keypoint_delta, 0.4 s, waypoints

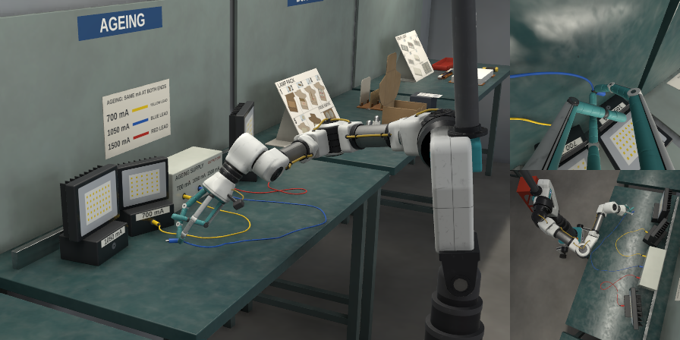R -188 747 1766, -60 78 -19, -74 -63 -24, 33, tips 0 53 154, 9 0 198, -6 -1 197. Base. Camera 811, 0 30 95, 100 -1 0

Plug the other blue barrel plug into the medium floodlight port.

R451501435494499528491499550t500499500i485497495m515497494 B500500500
